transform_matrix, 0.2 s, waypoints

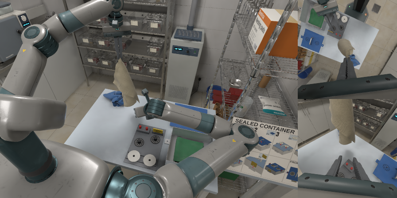R 562 -82 225, 52 43 -74, 60 -80 -4, 45. L 689 74 476, 1 1 -100, -52 85 0, 2. Base. Camera -52 -285 912, 71 19 -68, 27 -96 2
right matrix: 0.609 0.597 0.522 0.562 0.418 -0.801 0.428 -0.082 0.674 -0.042 -0.737 0.225; gripper: 0.045
left matrix: -0.853 -0.521 0.012 0.689 -0.521 0.853 0.006 0.074 -0.013 -0.001 -1.000 0.476; gripper: 0.002
base: 0.000 0.000 0.000

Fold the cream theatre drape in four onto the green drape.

right matrix: 0.481 0.689 0.542 0.552 0.394 -0.722 0.569 -0.061 0.783 -0.060 -0.619 0.218
left matrix: -0.844 -0.536 0.002 0.656 -0.536 0.844 0.005 0.107 -0.004 0.003 -1.000 0.477; gripper: 0.003
